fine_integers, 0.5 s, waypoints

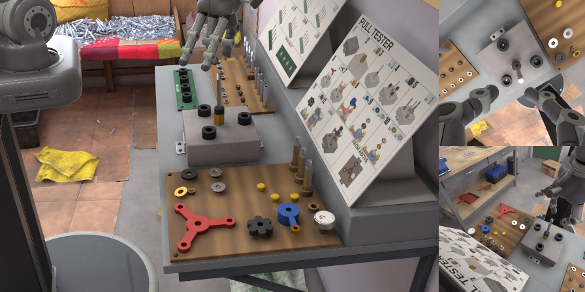R 515 -34 257, -3 -3 -100, -70 -71 4, 39, tips 0 -33 176, 30 124 157, 0 30 178, -30 124 157. Camera 220 -1124 716, 22 81 -55, 97 -26 0
51536,-3444,25720,28718,-11756,-279,3926,0,-3254,17556,3034,12413,15727,0,3002,17824,-3034,12410,15745

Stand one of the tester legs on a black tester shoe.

58584,-12850,20869,28921,-11227,-207,2891,0,-2789,17555,3034,12510,15731,0,2432,17812,-3034,12507,15648
